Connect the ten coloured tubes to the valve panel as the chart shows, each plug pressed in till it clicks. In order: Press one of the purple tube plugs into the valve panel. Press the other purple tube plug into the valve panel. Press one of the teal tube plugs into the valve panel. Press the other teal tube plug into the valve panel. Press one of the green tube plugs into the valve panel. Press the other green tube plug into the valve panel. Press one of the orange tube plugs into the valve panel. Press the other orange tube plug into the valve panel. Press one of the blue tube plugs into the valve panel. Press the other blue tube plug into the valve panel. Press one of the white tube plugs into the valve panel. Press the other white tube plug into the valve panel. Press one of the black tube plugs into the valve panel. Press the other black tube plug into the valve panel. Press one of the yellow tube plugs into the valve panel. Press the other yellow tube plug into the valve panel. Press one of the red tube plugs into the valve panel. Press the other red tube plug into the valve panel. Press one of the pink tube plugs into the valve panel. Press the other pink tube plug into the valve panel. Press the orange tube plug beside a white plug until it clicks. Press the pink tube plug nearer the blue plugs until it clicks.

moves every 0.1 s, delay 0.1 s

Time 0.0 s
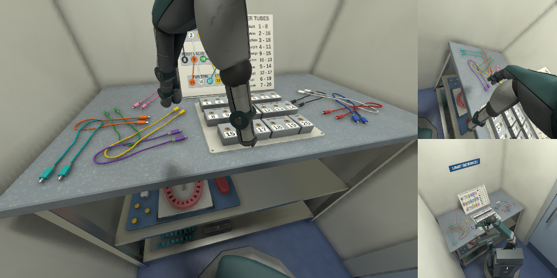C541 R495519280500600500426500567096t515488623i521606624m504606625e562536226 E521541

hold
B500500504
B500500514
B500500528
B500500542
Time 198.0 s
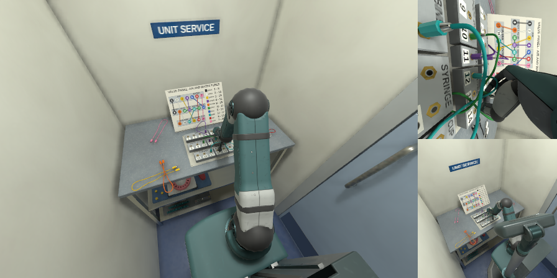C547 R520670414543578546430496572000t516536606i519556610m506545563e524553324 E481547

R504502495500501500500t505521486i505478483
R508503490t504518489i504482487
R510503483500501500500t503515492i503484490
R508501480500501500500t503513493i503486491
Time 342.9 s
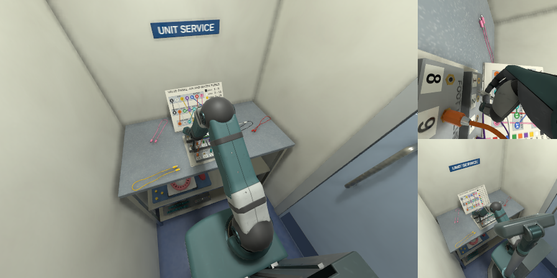C547 R468672419525579557413492549001t517535606i518556610m506545563e503561328 E481547

R498499524500501500500
R509499518500503500500m500500501
R519500510500504500500
R521499499m500500501
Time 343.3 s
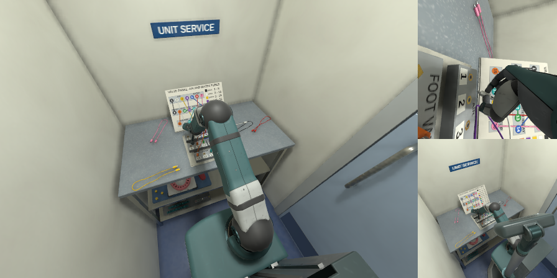C547 R468672429526579556414492551001t516534606i518556610m506545564e503566331 E481547

R518499489501502500500
R513500480
R511500476
R508500477
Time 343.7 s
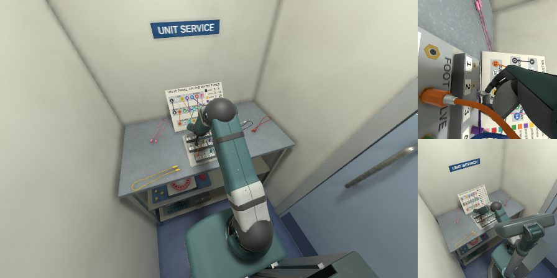C547 R475672425528578556416492553001t516534606i518556610m506545565e506563330 E481547

R504499482
R496499494499499500500t502504499i501494497m500500501
R490498506
R487498511500498500500
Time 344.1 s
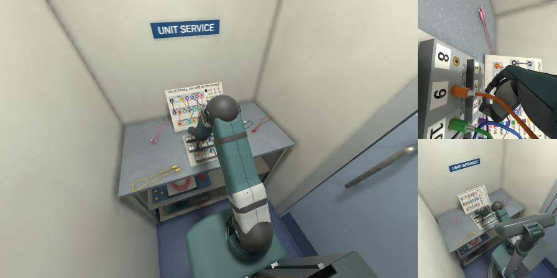C547 R476671418527578556416492553001t516534607i518556610m506545565e506559327 E481547

R487497511
R492498507500499500500
hold
hold
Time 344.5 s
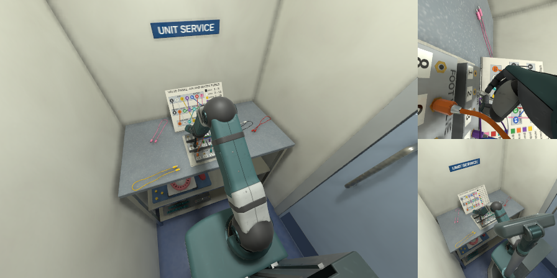C547 R471670422526579556415492551002t517534607i518555610m506545566e505561328 E481547

hold
R500502500498498496500
R501505501496496492500
R501507501496496494500
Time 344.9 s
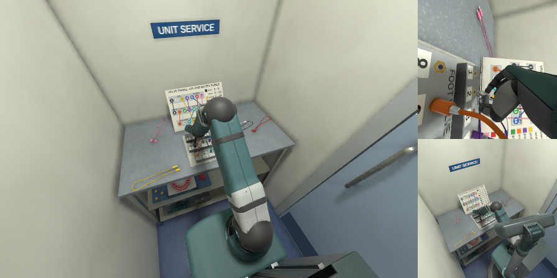C547 R471671422527579556414494551002t517534607i518555610m506545566e505561328 E481547

R500507500498498497500
R500505500
R500503499t501505498
R498502497t501505497i501494496
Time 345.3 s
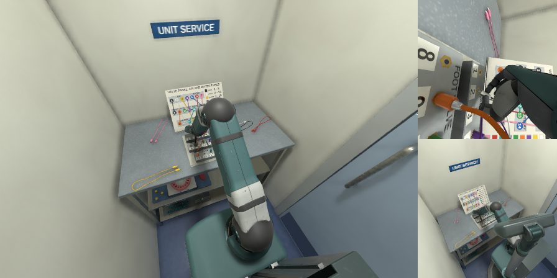C547 R471673423530579554412501547001t517534607i518555610m506545566e504563329 E481547

R497501496t501506497i501493496m500500499
R496501495500499500500m500500498
R496501495t502507497i502492495
R497502496t502508496i502491494m500500498
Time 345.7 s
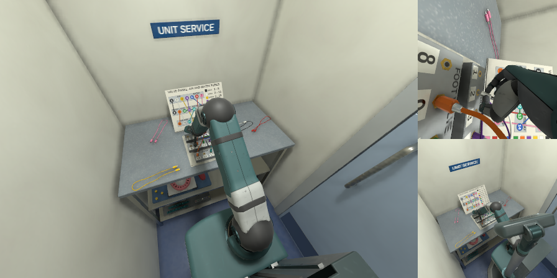C547 R470673422530579554412501547001t516534607i518555610m506545565e504562329 E481547

hold
hold
R499502498501499500500t503508496
R499502497503499500500t503513493i503486491m500500501
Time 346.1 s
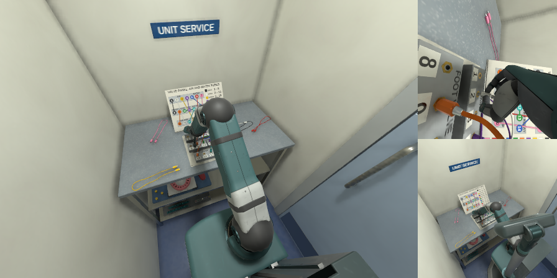C547 R470672421529579554411501546001t516534607i518556610m506545563e504562329 E481547

R500503498503499500500t505520488i505480485
R500505498t505523485i506478482
R500507498i506477482
R500509498m500500499
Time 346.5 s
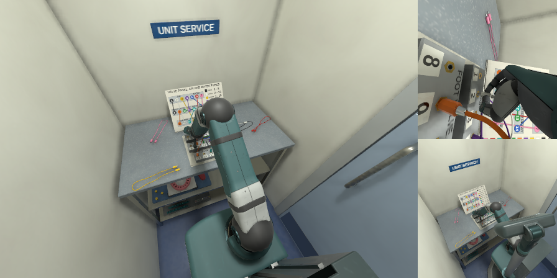C547 R470672421529577558411499545001t516534607i518556610m506545564e503562329 E481547

R500511498t505523485
R501513497
R501512497
R501513497
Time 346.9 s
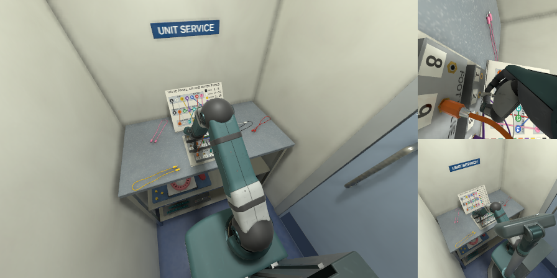C547 R470673421528576558411499545001t515535606i518556610m507545563e503563329 E481547

R501513497
R501512498
hold
hold
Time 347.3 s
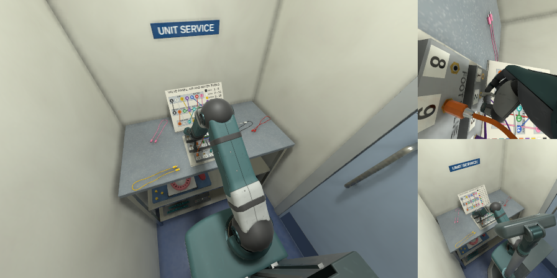C547 R469674421528576558411498545000t514535606i518556610m507545563e503563330 E481547

R501506499t506521487i505478482
R500501500t505515492i504483489
R500500500t501505498i501494497
Rt500499500i500501500
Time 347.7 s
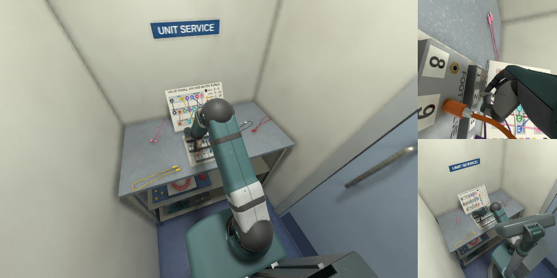C547 R470674421529577557411499545000t514535606i518556610m507545563e503563329 E481547

Rt500496501i500503500
Rt499495501i499506500
Rt501493500i499509498m500499505
Rt502497499i499506498m500498507
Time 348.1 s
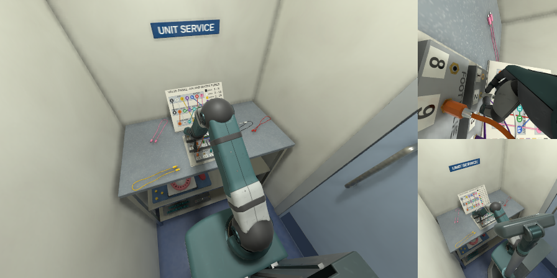C547 R470674421529577557411499545005t514532607i518559610m507545563e503563329 E481547

Rt503501499i500502498m500499509
hold
R501497502499502502500t502502500m500501504
R502495503498504504500t501505500i501495500m500501503
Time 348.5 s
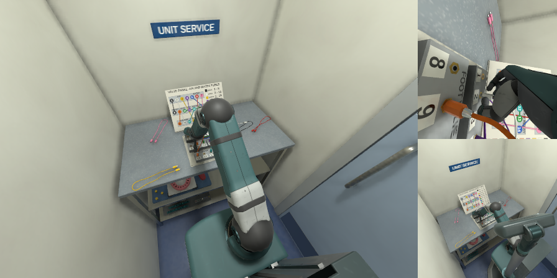C547 R470674421529577557411499545009t516530606i518564608m507543572e503563329 E481547

R502496503499504504500i501495500
Ri500495500
R500500501500500500500t500498500i500495500
Ri500495500
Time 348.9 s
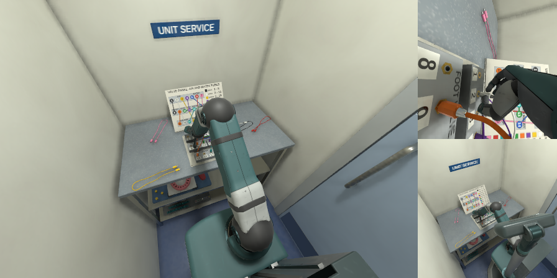C547 R470673421528579555413496549004t517533607i518559608m507544574e504562329 E481547

Ri501495500
Ri501494500
Rt500502499i500498499
Rt500505498i500497497m500500497
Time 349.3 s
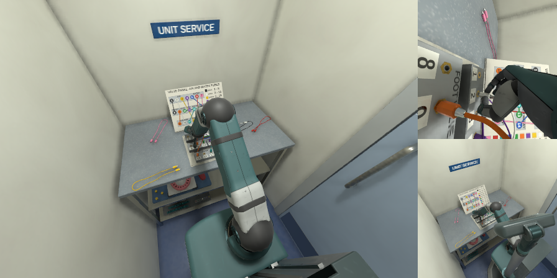C547 R470673422528579555413497549004t518531607i519554609m507544574e504562329 E481547

hold
Ri501496497m500500497
Ri501495498m500500497
Rm500500497
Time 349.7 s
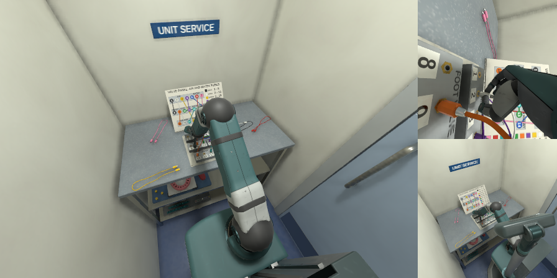C547 R470673422528579555413497549002t517533606i519556608m507544572e504562329 E481547

Rt501503498i501494497m500500497
Rt501504498m500500497
Rt501507497i502491495m500500497
R499501500502498498500t502513493i503486491m500500497
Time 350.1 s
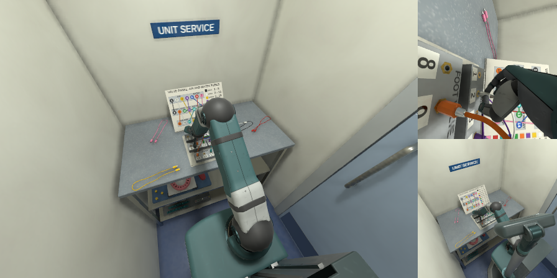C547 R470673422528579555413497549002t517533607i518556609m507544568e504562329 E481547

R498501499504495496500t503520488i505479485
R499502499t503522486i504478483m500501498
R500503499i505477483m500501498
R500505500t503523485m500501498
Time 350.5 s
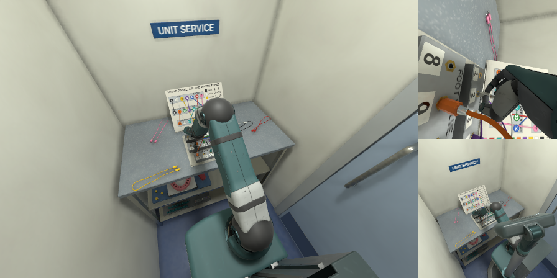C547 R470672422528576559411498545002t517534607i519555609m507545565e503562329 E481547

R500507499500500500500
R501509499t504523485
R501511499
R501512499
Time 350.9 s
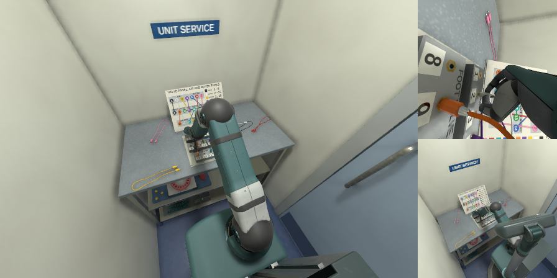C547 R470673422528575560411497545002t516534607i518556610m507545563e503563330 E481547

R501513498499500499500
hold
R501512499
hold
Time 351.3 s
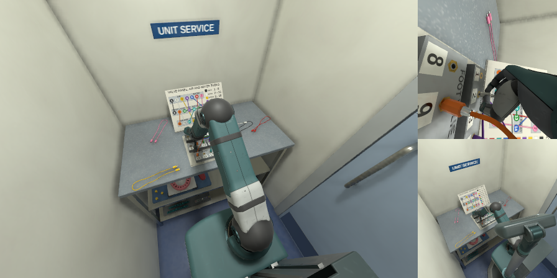C547 R470673422528575560411497545001t516535606i518556610m507545563e503563330 E481547

hold
R501505499
R501499499
R501493499
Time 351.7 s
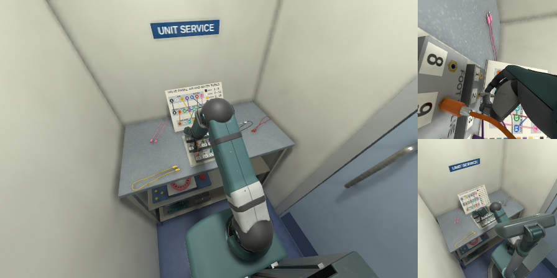C547 R470673421528575559411498545001t516534606i518556610m507545563e503563329 E481547

R501488499
R501489500t503520487i505479483m500500499
Rt503517489i504482486
Rt502513492i503485489m500500498
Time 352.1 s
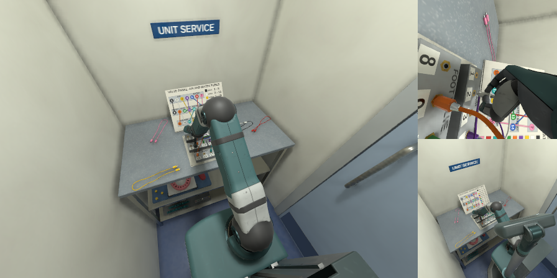C547 R470669421528575559411498545001t517534607i518556610m507545563e504560327 E481547

R500500500t502511494i503487491m500500499
hold
Rm500500501
hold
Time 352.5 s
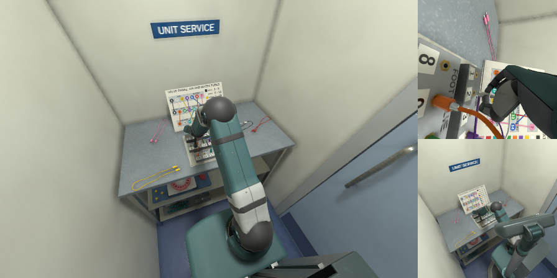C547 R470669421528575559411498545002t517534607i518555610m507545562e504560327 E481547

hold
hold
R502503494
R504505487t501509495i502490493
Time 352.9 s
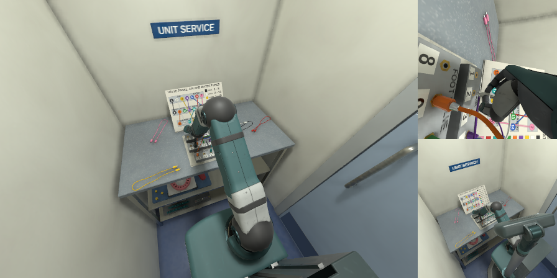C547 R470670421528575559411498545002t517534607i518555610m507545562e504560327 E481547

R506504480t501507495i502491494
R507501480t501506496i502492495
R502500497500500500500t501505497i502493496
R495500517i501492495
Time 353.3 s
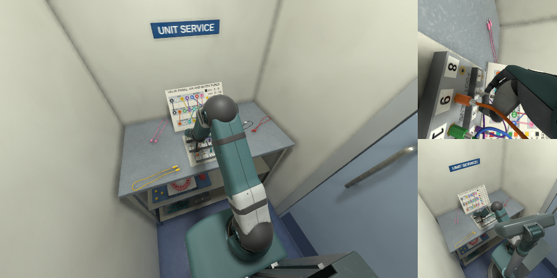C547 R473671414528575559411498545002t517534607i519556610m507545562e505558325 E481547

R491501529
R490500530t501505498i501493496m500500501
R491499525
R493499518t501506497i502492495
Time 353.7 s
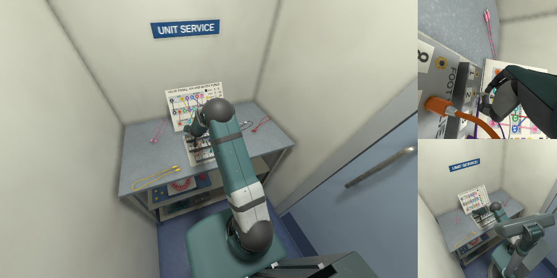C547 R469671425529575559411498545002t517534607i518555610m507545563e504562329 E481547

R498498503t500505497i501493496
R504498488i501494496m500499501
R506496481t501504498
R506497483m500499502
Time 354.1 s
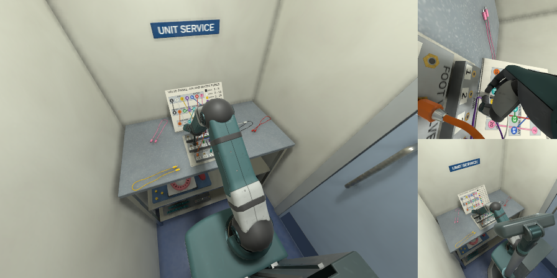C547 R469670425528575559411498545002t517533607i518555610m507545564e503563330 E481547

R504499490
hold
R501500499
hold
hold
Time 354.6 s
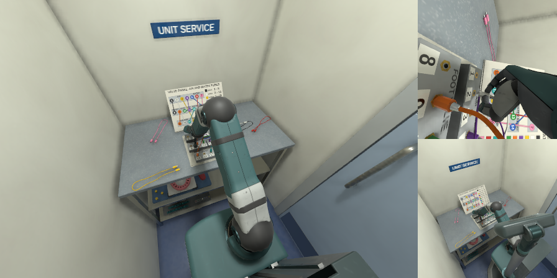C547 R470670421528575559411498545002t518533607i519555609m507544565e504560327 E481547

R501502501497502501500
R502504502495504502500
R502506502496503502500
R501506501
